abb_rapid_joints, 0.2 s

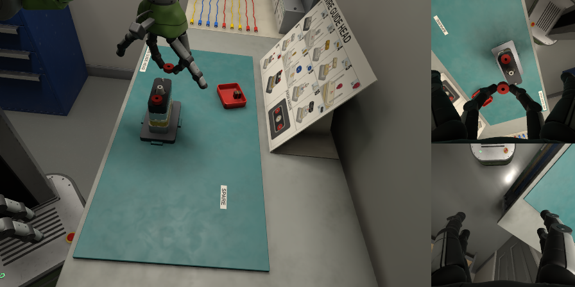R joints -33 19 59 32 126 140 69, 522 92 191, 0 0 -100, 0 100 0, 126, tips 18 -74 147, 18 74 147, -18 74 147, -18 -74 147. L joints 51 -26 89 55 105 165 81, 320 492 202, 0 -1 -100, -89 -45 0, 126, tips 19 98 131, 18 -104 128, -18 -17 149, -18 18 150. Torso joints 822. Base. Camera 774 241 580, -46 45 -77, 60 80 11
T_ROB_R: MoveAbsJ [-33.2,18.9,58.5,31.6,125.8,140.3,69.0], vmax, fine, tool0;
T_ROB_R: g_MoveTo 126.1;
T_ROB_R: Set_thumb [18.4,-73.8,146.7];
T_ROB_R: Set_index [18.4,73.7,146.7];
T_ROB_R: Set_middle [-18.4,73.7,146.7];
T_ROB_R: Set_ring [-18.4,-73.7,146.7];
T_ROB_L: MoveAbsJ [51.1,-26.2,89.2,55.1,105.0,165.0,80.8], vmax, fine, tool0;
T_ROB_L: g_MoveTo 126.1;
T_ROB_L: Set_thumb [18.8,98.5,130.6];
T_ROB_L: Set_index [18.4,-103.7,127.8];
T_ROB_L: Set_middle [-18.4,-17.4,149.4];
T_ROB_L: Set_ring [-18.4,18.1,150.1];
Set_torso [821.9];
Set_base [0.0,0.0,0.0];

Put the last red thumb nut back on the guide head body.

T_ROB_L: MoveAbsJ [55.6,-26.5,91.8,53.0,104.2,165.7,105.6], vmax, fine, tool0;
T_ROB_L: Set_thumb [18.8,98.6,130.6];
T_ROB_L: Set_index [18.4,-103.3,128.0];
T_ROB_L: Set_middle [-18.4,-4.8,145.5];
T_ROB_L: Set_ring [-18.4,5.8,146.5];
Set_base [-0.1,0.1,0.0];
